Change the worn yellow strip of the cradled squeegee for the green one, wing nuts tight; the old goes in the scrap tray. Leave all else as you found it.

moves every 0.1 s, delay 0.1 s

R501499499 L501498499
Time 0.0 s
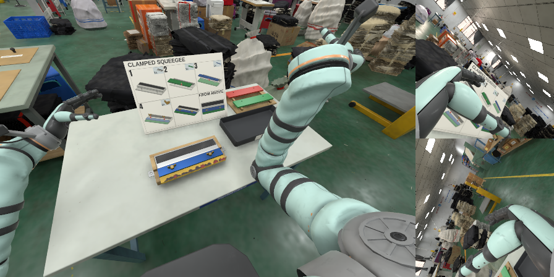C550 R578526345518483597592538490081t513490603i518589604m503590605e552598305 L432564329591486538539503408081t513510603i518411604m503411605e401608226

R501495498e493497497 L501494498e492490498
R501487497e482490493 L501486498501500500500e481473494
R500480496501500500500e480484489 L500481498e480462493
R500481497e484483486 L500481498e486464494
R500487500e487488488 L501487499e492473496
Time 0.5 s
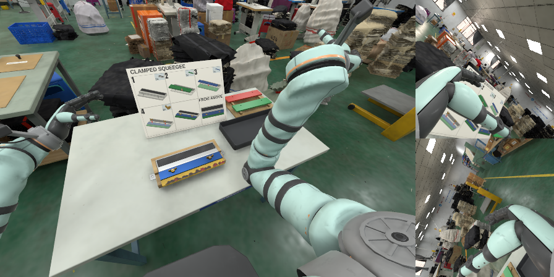C548 R577526347517482597592538490081t513490603i518589604m503590605e545600305 L432564331591485538539504408081t513510603i518411604m503411605e394604226

R501496502e489496492 L501496500499500500500e494485499
R501501502499500500500
L500500501
hold
hold
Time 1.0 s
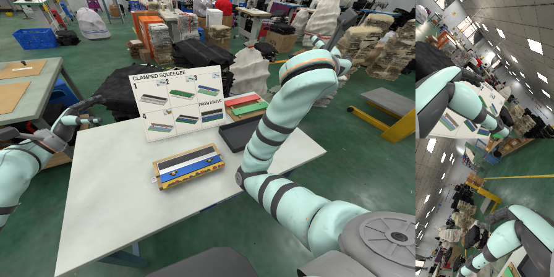C548 R576528350517483597592537490081t513490603i518589604m503590605e539600303 L431566333591486538539502408081t513510603i518411604m503411605e391600227

B500499501
B499491508
B499478521
B499464534
B499452544
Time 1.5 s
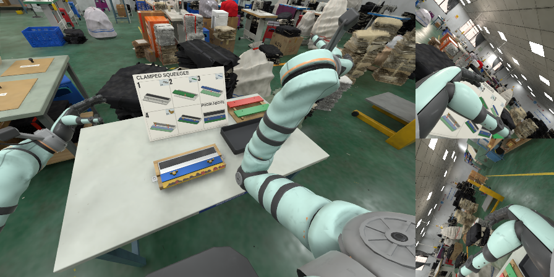C548 R577527350517483597592537490081t513490603i518589604m503590605e541600303 L432566333591485538539503408081t513510603i518411604m503411605e391600229

B499445551
B499443553
B499445552
B499451546
L497499499500500500500 B498460537
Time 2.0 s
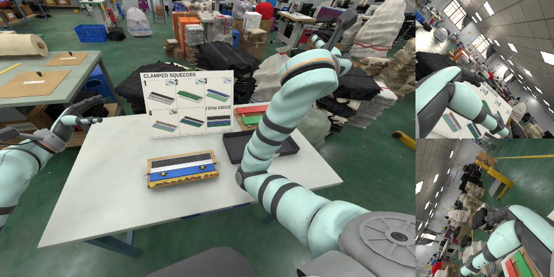C548 R576528350518483597592538490081t513490603i518589604m503590605e537600302 L430565333591486539539503408081t513510603i518411604m503411605e387600228

B499473525
B500488511
hold
hold
hold
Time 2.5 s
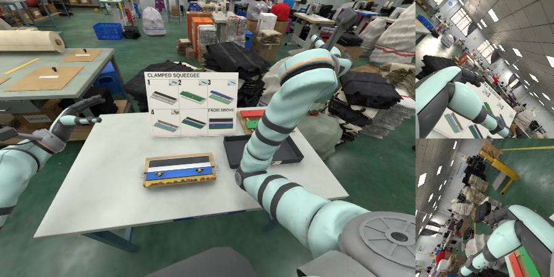C548 R575527350518483597592537490081t513490603i518589604m503590605e538599303 L430565333591486539539503408081t513510603i518411604m503411605e390600226

hold
hold
hold
hold
hold
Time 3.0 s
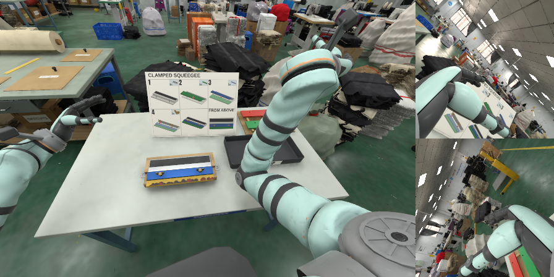C548 R576527350518483597592538490081t513490603i518589604m503590605e539599303 L431565333591486538539503408081t513510603i518411604m503411605e390600227

hold
Rt500502501i500498501m500498500 L516503491504502515500t500498501i500502501m500502500
Rt500507501i500493501m500492500 L530508483508505530500t500493501i500507501m500508500
Rt500511501i500489501m500488500 L532512480510506536500t500489501i500511501m500512500
Rt500512500i500488500m500488500 L529515480511506536500t500488500i500512500m500512500
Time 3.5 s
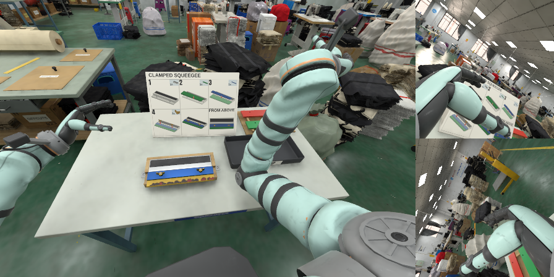C548 R576527350518483597592538490078t513494604i518584605m503585605e539599303 L439569328593510534532520407078t513506604i518416605m503415605e389598226

Rt500512500i500489500m500488500 L525517481511507536500t500488500i500511500m500512500
Rt500512500i500489500m500488500 L522518482511507536500t500488500i500511500m500512500
Rt500513500i500488500m500488500 L519518482512507535500t500487500i500512500m500512500
Rt500513500i500489500m500488500 L515518482512508535500t500487500i500511500m500512500
Rt500511500i500488500m500488500 L511517482512508535500t500489500i500512500m500512500
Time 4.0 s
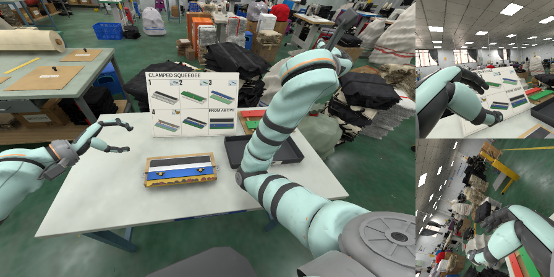C548 R576527350518483597592537490041t513512605i518566605m503566605e539600303 L450581319573560532496550414042t513488605i518434605m504434605e385593224

Rt500510500i500492500m500489500 L508516483513508534500t500490500i500508500m500510500
Rt500503500i500494500m500495500 L506515483513508534500t500497500i500506500m500505500e496493499
Rt500503500i500496500m500497500 L504513485512507532500t500497500i500504500m500503500
Rt500504499i500496499m500498499 L502506491508504520500t500496499i500505499m500502499
Rt502519494i499487496m500493497 L501501496t502481494i499513496m500507498
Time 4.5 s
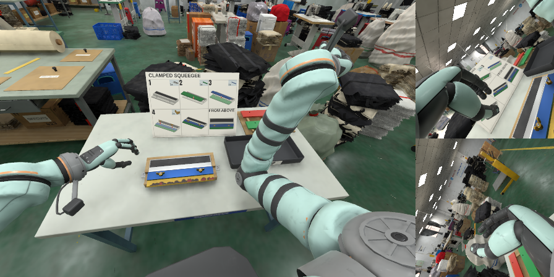C548 R576527350518483597592538490021t513522605i518555606m504555605e539600303 L452591311531585543453553430021t513478605i518445606m504445605e382589223

Rt500502499i500498499m500499499 Lt500498499i500502499m500501499
Rt501513496i500492498m500495499 Lt501487496i500508498m500505499
Rt499492503i501507502m500503502 Lt499508503i501493502m500497501
hold
R502498498 L502497499
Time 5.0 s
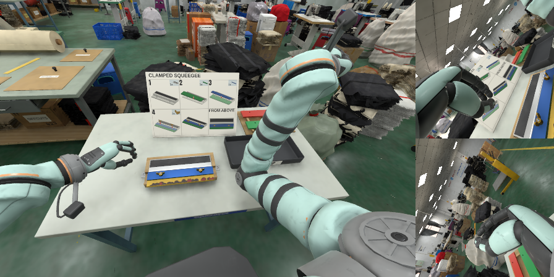C548 R576527350518483597592537490007t513531603i518550604m503552605e539600303 L452591311530585543451553430007t513469603i518451604m504448604e381588223

R502497498 L502497498
R502498498
L501498499
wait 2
R501498499
R503495497501502498500
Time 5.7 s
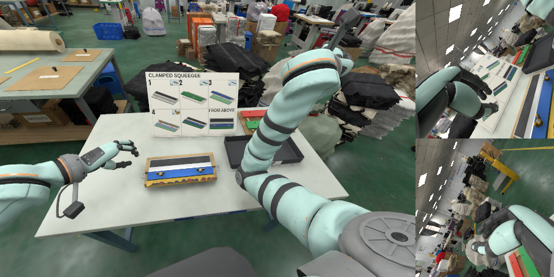C548 R576527350518483597592538490017t513525605i518554605m503554605e539599304 L452591310530585543451553430017t513475605i518446605m504446605e381588223

R508490494504505494500e509503501
R512483491507509489500e516506500
R514475487510512484500e523506500
R512467482513513479500e531507499
R505460479516514473500e538508498
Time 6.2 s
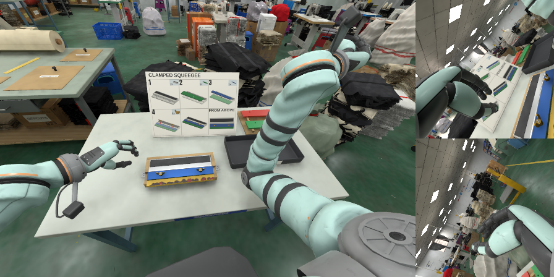C548 R581520346526471592595524481017t513525605i518554605m503554605e545601304 L452590310530585543451553430017t513475605i518446605m504446605e381588223

R492455477520513467500e544508496
R476454476522509461500e550507492
R457460478522503454500e556505489
R438473482521495449500e562502485
R421493490516485444500e564497481
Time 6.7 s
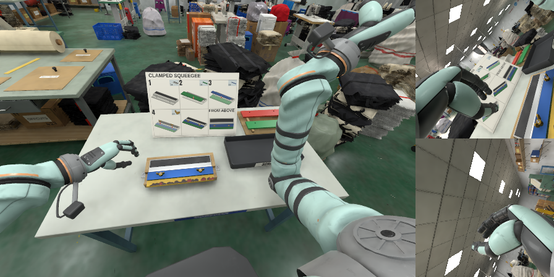C548 R571496334507428569589473462017t513525605i518554605m503554605e568604302 L452591310530585543451553430017t513475605i518446605m504446605e381588223

R411519498507478441500e565490477
R411548504496475440500e563484475
R419573507485475441500e559478476
R431592504478478442500e552472479
R446603496476482443500e544466484
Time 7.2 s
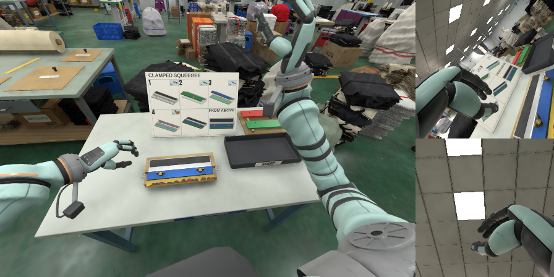C548 R523514332418466547531406487017t513525605i518555605m503554605e600599291 L452591310530585543451553430017t513475605i518446605m504446605e381588223

R462606489476487445500
R480601485479493449500
R497590486483498455500e521465499
R509574488487502462500e517467500
R514555492491503470500e512472502
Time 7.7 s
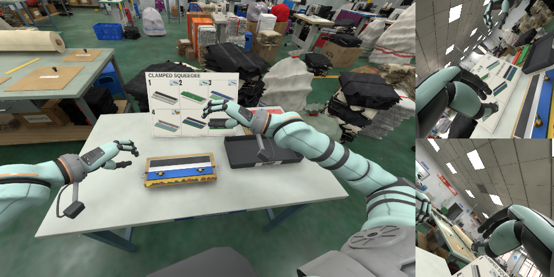C548 R506572327426562524442422522017t513525605i518555605m503554605e617583285 L452591310530585543451552430017t513475605i518446605m504446605e381588223

R514536495494503479500e507480502
R509519496497502488500e503488502
R504506498499501495500
hold
hold
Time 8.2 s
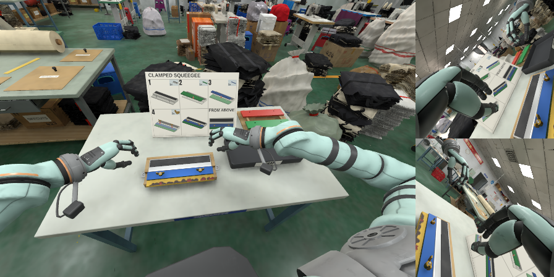C548 R512591325451585520421448532017t513525605i518555605m503554605e621574285 L452591310530585543451552430017t513475605i518446605m504446605e381588223

hold
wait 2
R499498499
R498498499
hold
hold
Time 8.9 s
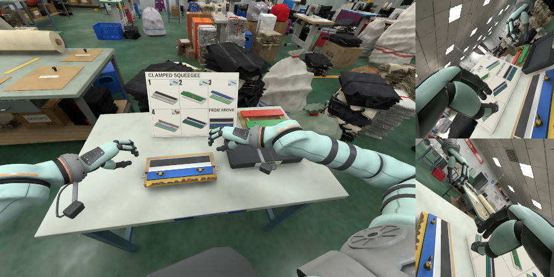C548 R512591325452585520421448532017t513525605i518555605m503554605e620574286 L452591310530585543451552430017t513475605i518446605m504446605e381588223

hold
R496505499496504494500 L504506502500517508500e493479512
R492512499491509489500 L507512505500532516500e492467526
R491514501490511487500 L505513507501536518500e499475533
R491514502490510486500 L506513507502538518500e508487538
R491514501490510486500 L508512506502539518500e515492542
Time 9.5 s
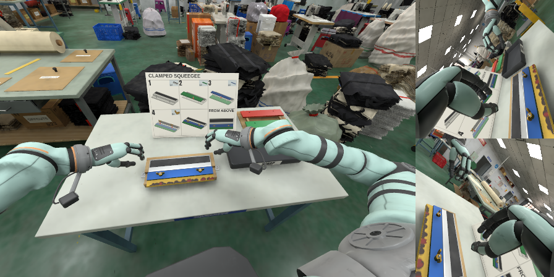C548 R509596325465593515419463545017t513525605i518555605m503554605e614578292 L454596312527590533421540455017t513475605i518446605m504446605e379579232

R491513500490510486500 L509512505501538518500
R491513499490510486500 L509512504501537519500
R491514500490510486500 L509513505501537519500
R491515501490510486500 L509513505501537519500
R491515501490510487500 L509513505501537519500
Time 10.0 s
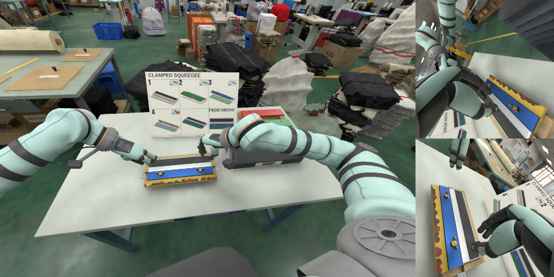C548 R505605325493600500424495565017t513525605i518555605m503554605e599577306 L458604315514597520403509523017t513475605i518446605m504446605e390573255

R492517500491509488500 L509514504502537519500
R494520500493508490500 L509516504502536519500
R495521500495506492500 L508524503502533517500
R495520499495505493500 L507529502501528515500
R497512499497503496500 L504520500501516509500
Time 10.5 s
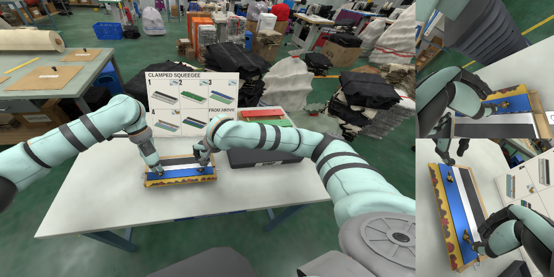C548 R502616325512598484437520575017t513525605i518555605m503554605e585578313 L462614318494598520442481579017t513475605i518446605m504446605e409567273

L501506499501505504500
R499498498
hold
hold
hold
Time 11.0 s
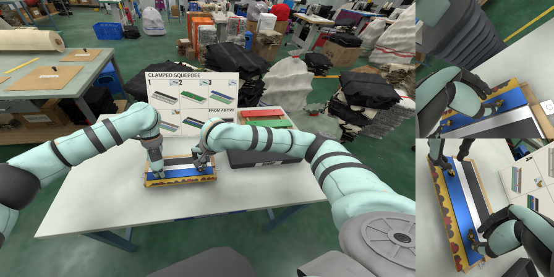C548 R501620325515597481440525576017t513525605i518555605m503554605e583579314 L463620319488597521457476587017t513475605i518446605m504446605e414568276

L499499499
L498500499
hold
hold
hold
R499506500 L500505499
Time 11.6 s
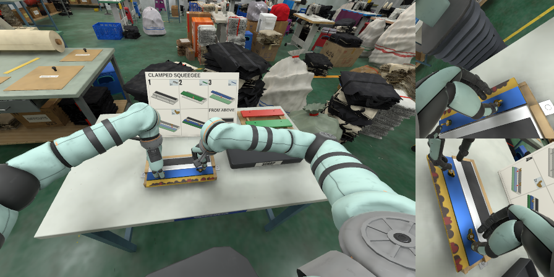C548 R501620325515597481439525576017t513525605i518555605m503554605e583579314 L462620319488597521456476587017t513475605i518446605m504446605e414568276

R499514500 L500513499501500499500
R499516500 L499515500
R498513500500499500500t500503500i500498500m500497500 L499512499501499499500t500497500i500502500m500502500
R498507499500492500500t500505499m500498500 L501506499500492500500t500495499m500501500
R499501499500483500500t501513496i499493498m500496498 L501500499500483500500t501487496i499507498m500503499
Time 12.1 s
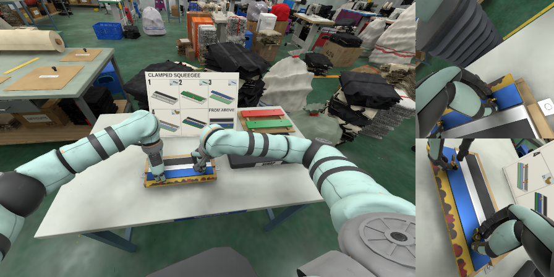C548 R500627326516597481438525574015t513526605i518554605m504553606e583583312 L462627319489597522454475585015t513474605i518447605m504446605e414573274

R499498499500476500500t500501500i500499500m500499500 L501498499500473500500t500499500i500501500m500501500
R499498498500469500500t501509497i500494498m500496498e502503498 L502499498500465500500t501491497i500505498m500503499
R498498498500460500500t501518493i500488496m500494498 L502498498500455500500t502483493i500509497m500505498
R498499497500452500500t501521491i499486495m500493497 L502498499500447499500t504475488i499514494m500507497
R499498497500448500500t500515494i499489496m500497499 L503498500500444499500t504477489
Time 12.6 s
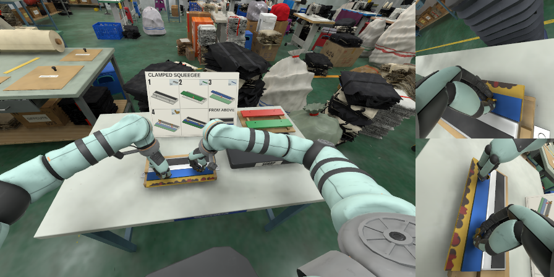C548 R500627326524597493407525527002t515534603i518550605m503547603e584583311 L463627319477597510412475539003t511467603i518454603m503449604e409574271

R499499497500448500500e487501504 L502499500500444499500t504483492i499509496m500506498
R499500498500448500500m500499500 L501500501500443499500t504487494i499507497m500505498e485500488
R500500498500448500500t500508497i500491497m500500501 L501500502500443500500t504491496i500505498m501503499
R500500497500447500500t499504499i500494498m500502501 L500500502500443500500t503495499i500502500m501501500
R500500497500447500500t499501500i500496499 L500500502500443499500t503499500i500499500m501500500e497498499
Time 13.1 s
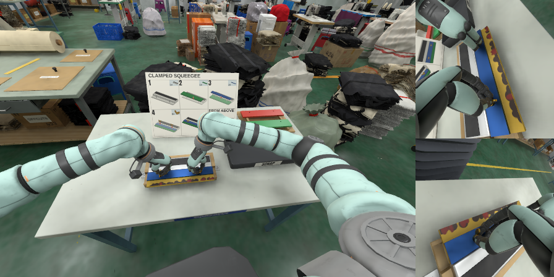C548 R500627326519597516426525437000t515535602i518550605m503545603e577583315 L464627320480597485423475441000t510462601i517455603m503450604e400573266

R501500497500448499500t498499500i499497499m500503501 L499500501500443499500t503501501i500497501
R502500498500448499500t497499500i500499499m500503501 L499500501500443500500t503503501i500496501m500499500
R502500498500447499500t497499501i500499500e477497505 L499500501500443500500t503504501
R502499499500451499500i500499500 L499500501500447500500t503504502i500498501
R501498499500469499500t499500500m500499500 L499499500500466501500t503506502i500498501m499499501
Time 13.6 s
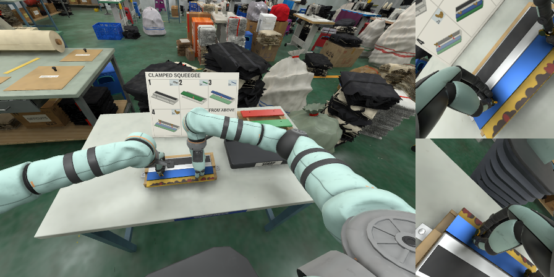C548 R500627325497597524512524404004t516533603i518551605m503549604e566580318 L464626320505597475514475404001t510464602i517452604m504449604e402570268

R500497499500493499500t500500499i500500499 L501497498501492501500t503508503i500496501m499498501
R499495500499522499500t499498500i500501500m500500499 L502495497502522501500t503511503i500495501
R498492501497546500500t499497500i500502500m500502500 L503492495504546501500m500498500
R499490500495556501500e522505495 L502489494506556500500t504512502
R500488501494557502500t498496501m500504501e527507492 L500488495507558498500
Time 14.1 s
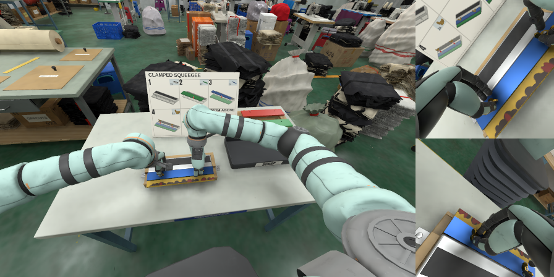C548 R500624325503598521484521403007t516531603i517552605m503549604e567578318 L465624319498598479489479403014t512473605i517446605m503446605e401570267

R501489502494557503500t498495501m500504501 L499489495507558497500t501502500
R501491502495558504500t498495501i500501500 L498491497505558497500t500499500
R502494502498558503500t498496501 L498494498503558498500
R502496501500558502500 L498496498501558498500t499499500e512507508
R502498500500557501500m500501500e522504488 L498497498500558499500e520507515
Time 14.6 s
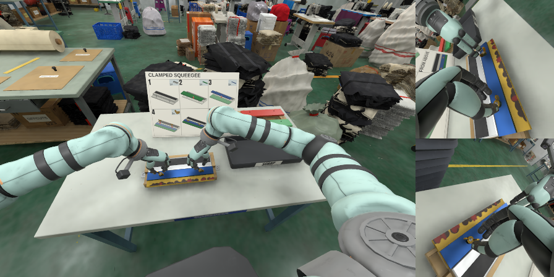C548 R500620326512599504406513469015t513526604i517554605m503553605e583580313 L464620319489599496408488464018t513476605i517446606m503446605e395570262

R502498499500557501500 L498498498500558499500
R501498499501558501500 L498499498500558500500
R501499499501558500500e494507500 L498498499500558501500
R501499499501558500500 L498498499500559501500
R501498498501558500500 L498498500500559501500
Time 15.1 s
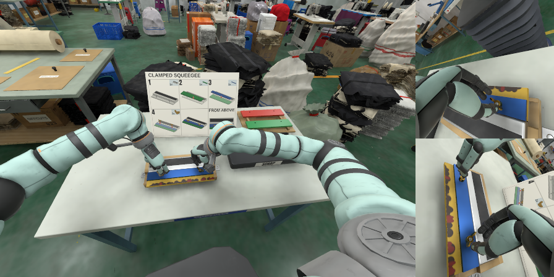C548 R501621326509599491429513569017t513525605i517554605m503554605e589582310 L462620319492599508425489565018t513476605i517446606m503446605e408571272

R501498497501558500500 L498499500500558501500
R500500498500554499500 L498501500502554502500
R499509500494534498500 L499510499508536502500
R499517501488510499500 L500518497513511502500
R499513500491479499500 L501512497510479502500
